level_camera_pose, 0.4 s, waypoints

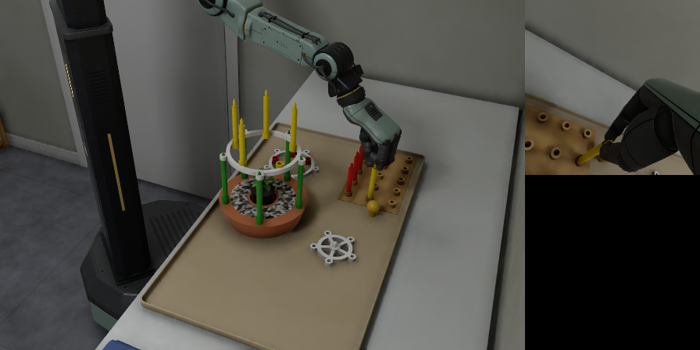R 266 780 1076, 0 100 0, 79 0 -61, 0, tips 20 45 149, 22 68 151, 8 52 90, -13 48 80. Base. Camera 907, 0 60 80, 100 0 0
R566695519500600500579500439000t500500500i500500500m500500500r500500500 B500500500

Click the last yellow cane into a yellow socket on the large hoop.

R566694519500600500579500439000t501508498i501492497m500499493r500500495
